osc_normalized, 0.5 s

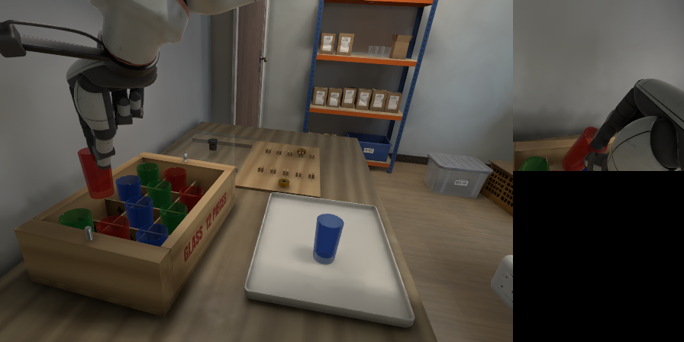R 853 -177 180, 14 -15 -98, 59 -78 20, 0, tips 21 57 176, 24 75 178, 9 64 89, -14 61 80, -31 60 72. Base. Camera 626 284 376, -5 -91 -42, -100 3 6

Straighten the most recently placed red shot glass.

[-0.019, -0.022, -0.451, -0.028, -0.047, 0.001, 0.99, 0.000, 0.000, 0.000, 0.000, 0.000, 0.000, 0.000, 0.000, 0.000, 0.000, 0.000, 0.000, 0.000, 0.000, 0.000, 0.000, 0.000, 0.000]
